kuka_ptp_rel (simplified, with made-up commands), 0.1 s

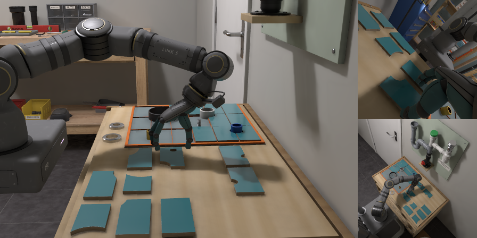R joints -36 73 -69 68 48 111 151, 464 3 50, -1 -1 -100, -100 -2 1, 60, tips 13 3 104, 17 75 105, 4 76 105. Torso joints 481. Base. Camera 432 -878 406, 5 95 -31, 100 -6 0

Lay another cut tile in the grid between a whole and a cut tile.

GRIP(61.0)
